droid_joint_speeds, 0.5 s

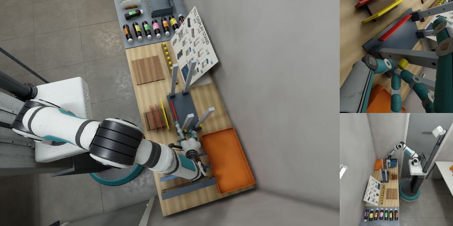R joints 33 58 90 51 64 -76, 584 -130 147, 18 72 -67, 97 0 25, 17, tips 0 -18 146, 90 -29 145, 9 13 146, -10 13 146, -90 -29 144. Torso joints 838. Base. Camera 423 -254 1026, 11 29 -95, 96 -27 3

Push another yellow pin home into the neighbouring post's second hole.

[0.02, 0.01, -0.02, -0.02, 0.01, 0.00, 0.90, 0.000, 0.005, 0.003, 0.044, -0.014, -0.032, -0.001, -0.002, 0.001, 0.006, -0.003, -0.001, -0.044, -0.015, -0.029, 0.000, 0.000, 0.000, 0.000]
